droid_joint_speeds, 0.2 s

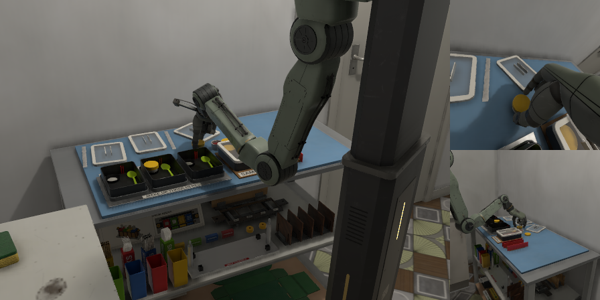R joints 10 11 107 -24 -87 55, 617 -160 870, 19 9 -98, 40 -92 0, 36, tips 19 16 149, 20 88 150, 8 54 78, -13 51 69. Torso joints 643. Base. Camera -414 986 1599, 55 -70 -45, -78 -62 1

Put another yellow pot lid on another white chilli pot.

[0.00, 0.00, 0.00, 0.00, 0.00, 0.00, 0.70, 0.000, 0.015, 0.000, 0.000, 0.009, 0.000, 0.000, -0.003, 0.031, 0.000, -0.006, 0.026, 0.000, 0.000, 0.000, 0.00]
